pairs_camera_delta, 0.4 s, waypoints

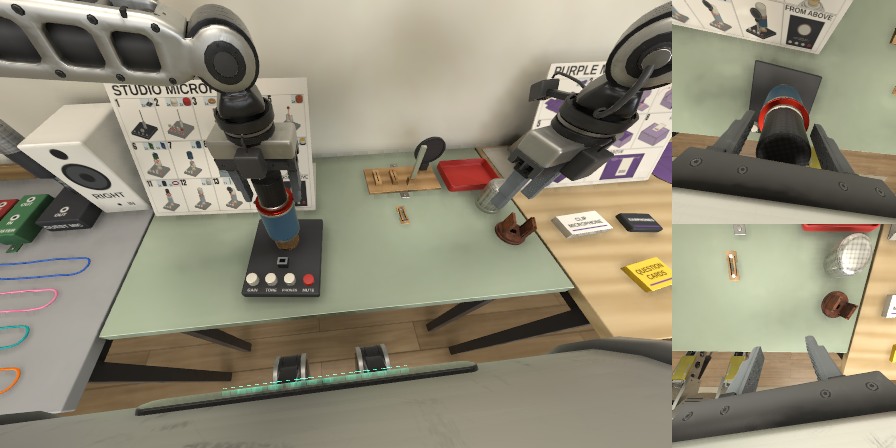R 308 -49 383, 0 57 82, 94 -28 19, 57. L -112 -53 395, 0 57 82, 100 0 0, 76. Base. Head -6 55. Camera 476, 0 -57 -82

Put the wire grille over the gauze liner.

R: position x=+17 y=-48 z=+63 rotation rx=-0.1 ry=+6.6 rz=+9.5 | L: position x=-31 y=-32 z=-65 rotation rx=+0.1 ry=+1.0 rz=+1.4 | base forward=+0 left=+0 turn_left=+0.0
